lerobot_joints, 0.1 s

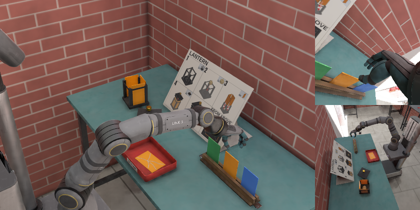R joints 49 26 42 82 -40 34 29, 610 -173 173, 17 -8 -98, 91 -36 19, 29, tips 12 19 104, 18 60 106, 3 61 105. Torso joints 442. Base. Camera -246 -880 1101, 48 66 -57, 81 -59 0
{"j1.pos": 48.9, "j2.pos": 26.4, "j3.pos": 42.4, "j4.pos": 82.0, "j5.pos": -39.7, "j6.pos": 33.8, "j7.pos": 28.7, "grip.pos": 36, "thumb_x.pos": 12.2, "thumb_y.pos": 18.7, "thumb_z.pos": 104.1, "index_x.pos": 17.5, "index_y.pos": 60.5, "index_z.pos": 105.5, "middle_x.pos": 3.0, "middle_y.pos": 60.5, "middle_z.pos": 105.0, "t1.pos": 442.5, "forward.pos": 0.0, "left.pos": 0.0, "turn_left.pos": 0.0}

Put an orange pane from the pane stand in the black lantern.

{"j1.pos": 54.2, "j2.pos": 34.4, "j3.pos": 52.6, "j4.pos": 74.5, "j5.pos": -34.7, "j6.pos": 42.7, "j7.pos": 11.5, "grip.pos": 36, "thumb_x.pos": 12.3, "thumb_y.pos": 18.5, "thumb_z.pos": 104.1, "index_x.pos": 17.3, "index_y.pos": 60.1, "index_z.pos": 105.5, "middle_x.pos": 3.1, "middle_y.pos": 60.6, "middle_z.pos": 105.0, "t1.pos": 442.7, "forward.pos": 0.0, "left.pos": 0.0, "turn_left.pos": 0.0}
